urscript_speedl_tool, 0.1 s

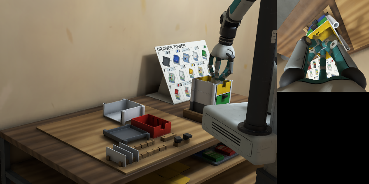R 372 446 1835, -8 99 9, -70 -12 70, 14, tips 0 -20 147, 10 -4 147, 7 10 148, -7 10 149, -11 -4 147. Base. Camera 1447, 1 28 96, 100 -5 0

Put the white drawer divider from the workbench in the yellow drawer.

speedl(in_tool([-0.003, -0.008, 0.022, 0.00, 0.00, 0.00]), a=5)
rq_move(255)
set_thumb([0.000, 0.000, 0.000])
set_index([0.000, 0.000, 0.000])
set_middle([0.000, 0.000, 0.000])
set_ring([0.000, 0.000, 0.000])
set_little([0.000, 0.000, 0.000])
set_base([0.000, 0.000, 0.00])
